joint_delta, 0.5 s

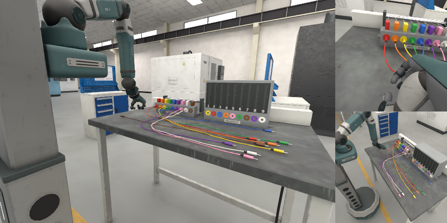R joints -18 59 118 -39 51, 536 193 60, 9 52 -85, 93 -35 -11, 12, tips 17 28 107, 17 66 108, 7 44 74. Torso joints 820. Base. Camera -201 -573 260, 81 56 -20, 57 -82 0

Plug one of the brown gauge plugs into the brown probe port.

R414543485441419501t500499500i500500500m500500499 B500500500
